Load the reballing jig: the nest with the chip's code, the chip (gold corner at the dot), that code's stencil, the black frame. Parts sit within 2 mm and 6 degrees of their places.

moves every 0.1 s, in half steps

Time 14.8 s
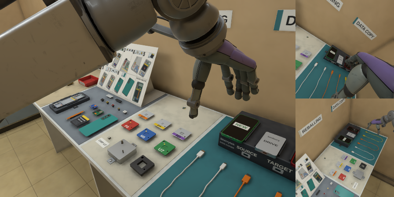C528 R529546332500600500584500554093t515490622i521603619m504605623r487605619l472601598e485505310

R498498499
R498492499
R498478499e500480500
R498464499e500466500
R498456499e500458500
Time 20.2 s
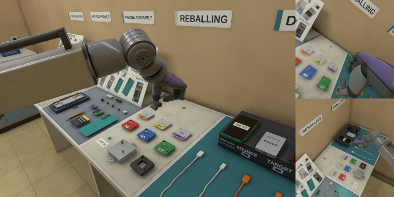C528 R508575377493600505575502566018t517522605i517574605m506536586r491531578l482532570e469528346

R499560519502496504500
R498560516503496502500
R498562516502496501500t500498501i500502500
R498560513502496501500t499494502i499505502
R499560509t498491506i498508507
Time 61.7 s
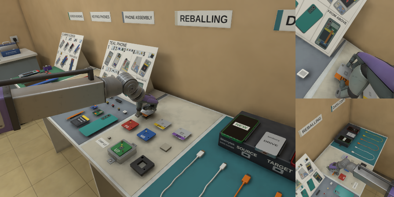C528 R488617436490599507573502568022t516519606i516579605m507533576r492529569l483531561e455564395

R484466454500498500500
R475468435
R468474415500496500500
R463482401
R462488396
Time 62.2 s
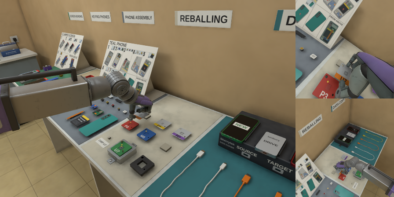C528 R481610418490599507571502570022t516519606i516579605m507533576r492529569l483531561e448558378

R462492396500498500500
R462498396500496500500
R462500399499496502500
R465502405
R469504416
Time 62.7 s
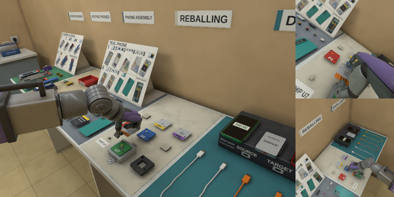C528 R472610392490599507570502572022t516519606i516579605m507533576r492529569l483531561e437557355

R476504434
R482504450
R486502465500498500500
R492502477
R495500486
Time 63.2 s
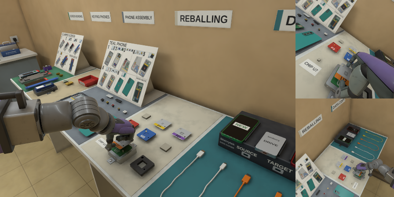C528 R467611379490599507569501572022t516519606i516579605m507533576r492529569l483531561e432558344

R497500493499500502500
R498498496
hold
hold
hold
hold
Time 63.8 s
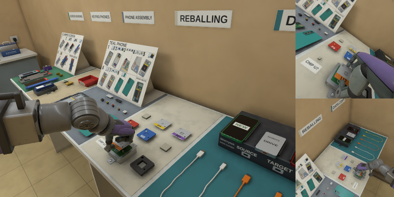C528 R467611378489599507569502572022t516519606i516579605m507533576r492529569l483531561e432558343

hold
hold
hold
hold
hold
R500506497503498500500
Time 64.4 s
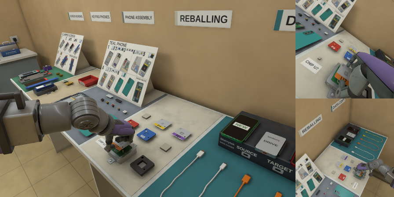C528 R467611379489599507569502572022t516519606i516579605m507533576r492529569l483531561e432558343

R498510496504496501500
R498512496
R497512498503498502500
R498510499
R498508499
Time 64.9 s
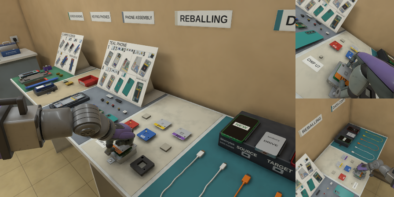C528 R466614378488599510567501574022t517519606i516579605m507533576r492529569l483531561e433561342

R500506497
R501504498
hold
hold
R500500497
hold
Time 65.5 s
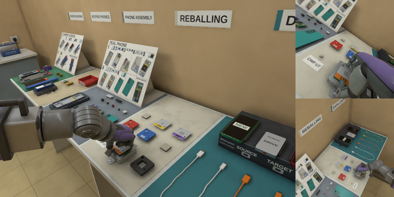C528 R466615378488599510567501574022t517519606i516579605m507533576r492529569l483531561e433562342

hold
Rt499501500i500497500
R501496498t500499500i500499500r500499500
Ri500501501r500499500
R500494497t500499500i499502502r500501500
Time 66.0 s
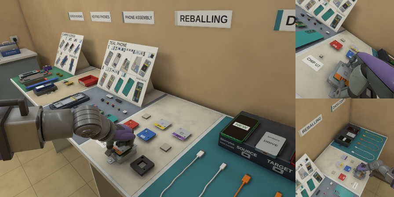C528 R466615378488599509567501574023t517518606i516579606m507533576r492529570l483531561e433562342

R498496499t500499501i499502503r500501500
Rt499494504i499504506m500501505r500501503l500500502
Ri500502504m500502508r499500505l499501504
Rt499496502i500501502m499502508r499500505l499501505
Rr499501504l500501506
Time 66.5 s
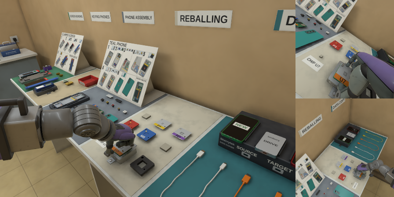C528 R466615378488599510568501574032t516512610i515583611m507535583r492530574l482531565e433561342

hold
Rr500501501l500500502
Rl500500501
R500500500
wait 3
R500492497t500496505i500504505m500501501l500501501
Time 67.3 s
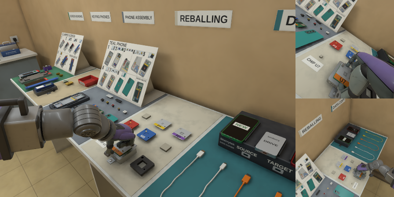C528 R466615378488599510567501574032t515512610i515583611m506535584r491531577l482532568e433561342

R500482497t500496506i500505507m500501502r500500501l500501502
R504470495500500497500
R510464490498500496500t500499503i500501502
R524470478496504495500
R533484467493506493500
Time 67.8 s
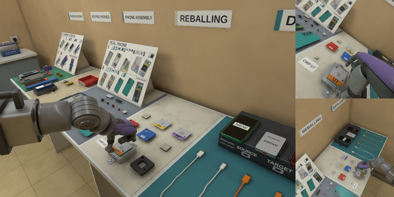C528 R470608375491599508569500573039t515508617i515588618m506536586r491531578l482532570e434556341

R540494462491506491500
R540502462493506493500
R541508460493506493500
R540512462493506493500
R537512465495504494500
